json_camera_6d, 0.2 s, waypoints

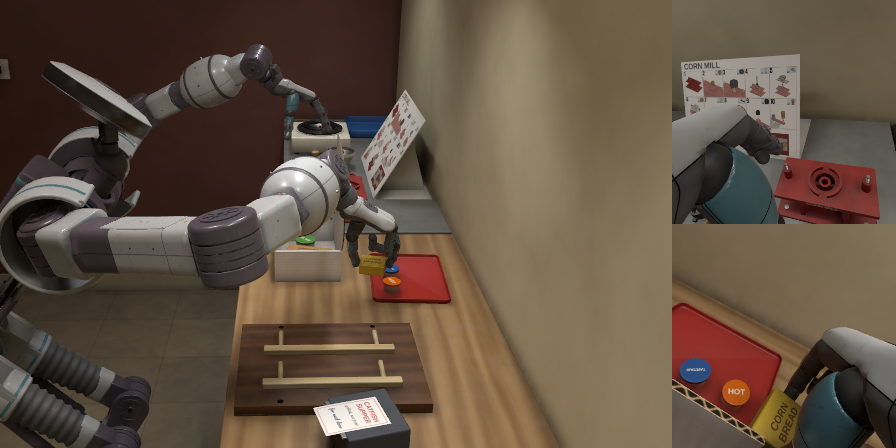R 86 84 1708, -3 89 45, 100 4 -2, 35, tips 22 20 153, 22 96 154, 9 55 81. L -86 -280 2209, 18 98 12, -81 22 -54, 119, tips 22 14 152, 30 -130 154, 6 -130 154. Base. Camera 866, 3 -92 -40
{"right": {"position": [0.086, 0.084, 1.708], "rotation": [0.040, -0.444, 0.895, 0.999, 0.041, -0.025], "gripper": 0.035, "thumb": [0.022, 0.020, 0.153], "index": [0.022, 0.096, 0.154], "middle": [0.009, 0.055, 0.081]}, "left": {"position": [-0.086, -0.280, 2.209], "rotation": [0.556, -0.003, -0.831, -0.811, 0.219, -0.543], "gripper": 0.119, "thumb": [0.022, 0.014, 0.152], "index": [0.030, -0.130, 0.154], "middle": [0.006, -0.130, 0.154]}, "base": [0.000, 0.000, 0.000]}

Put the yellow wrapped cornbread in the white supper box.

{"right": {"position": [0.034, 0.076, 1.700], "rotation": [0.024, -0.447, 0.894, 0.999, 0.045, -0.004], "gripper": 0.020, "thumb": [0.022, 0.025, 0.153], "index": [0.022, 0.091, 0.154], "middle": [0.009, 0.055, 0.081]}, "left": {"position": [-0.086, -0.280, 2.209], "rotation": [0.556, 0.000, -0.831, -0.811, 0.220, -0.542], "gripper": 0.119, "thumb": [0.022, 0.014, 0.152], "index": [0.030, -0.130, 0.154], "middle": [0.006, -0.130, 0.154]}, "base": [0.000, 0.000, 0.000]}
